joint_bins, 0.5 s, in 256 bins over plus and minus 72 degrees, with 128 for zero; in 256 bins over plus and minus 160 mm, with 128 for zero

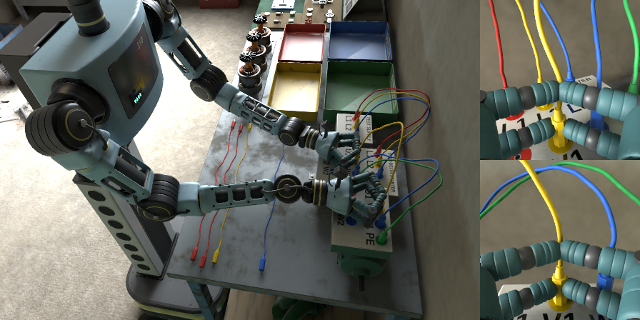R joints 19 -6 -11 76 -60 -13 148, 704 -139 209, 100 1 -1, 1 -100 -1, 0, tips 19 -5 108, 19 6 108, -19 10 107, -19 -10 107. L joints 20 5 -25 60 12 13 85, 667 84 99, 94 -33 -2, -33 -94 -10, 0, tips 19 4 108, 19 -5 108, -19 -11 108, -19 10 107. Torso joints 781. Base. Camera 540 -645 894, -20 63 -75, 97 21 -9

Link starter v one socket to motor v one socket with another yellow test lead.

127 129 127 130 130 127 127 49 128 106 140 128 155 148 128 153 148 128 104 147 127 128 128 130 128 127 127 58 128 151 141 128 100 148 128 104 147 128 151 147 129 128 128 128
